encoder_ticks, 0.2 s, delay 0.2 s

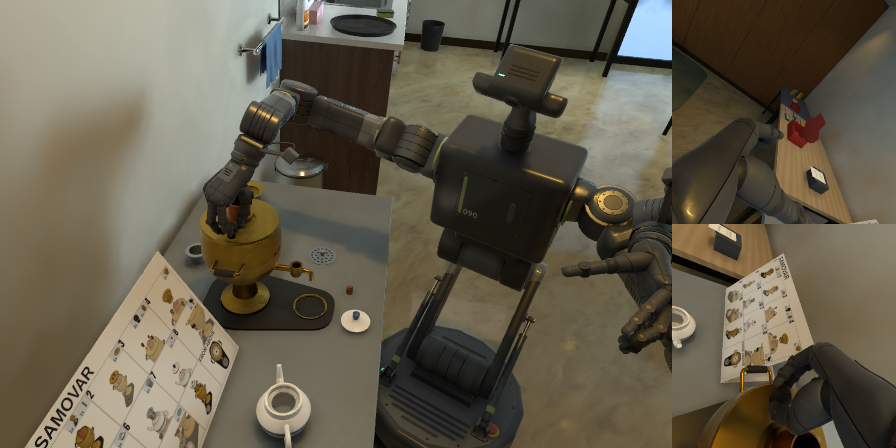R joints 142 77 -116 105 82 -73 36, 498 -420 284, 0 1 -100, 99 -14 0, 20, tips 16 28 124, 24 60 125, 6 66 127, -10 42 59, -22 41 53. L joints 67 46 -8 135 41 -97 117, 492 242 465, 73 -64 -24, -66 -75 -1, 96, tips 15 12 123, 21 -106 124, 4 -106 125, -13 -107 122, -28 -104 102. Torso joints 196. Base. Camera 1093 184 921, -69 -41 -60, -55 83 6
3668,2928,723,3246,2983,1216,2460,20,16,28,124,24,60,125,6,66,127,-10,42,59,-22,41,53,2805,2570,1956,3588,2513,949,3379,96,15,12,123,21,-106,124,4,-106,125,-13,-107,122,-28,-104,102,196,0,0,2048

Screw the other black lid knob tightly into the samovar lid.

3652,2754,676,3233,2880,922,3141,6,15,30,123,24,57,125,6,57,124,-10,42,59,-21,40,54,2809,2570,1957,3589,2515,946,3379,96,15,12,123,21,-106,124,4,-106,125,-13,-107,122,-28,-104,102,195,0,0,2048
